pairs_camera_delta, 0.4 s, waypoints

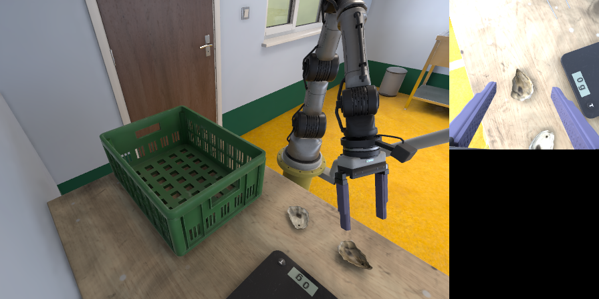R 289 143 485, 14 97 18, -96 18 -23, 80. Camera 536, -1 -81 -59

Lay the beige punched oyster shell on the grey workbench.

done
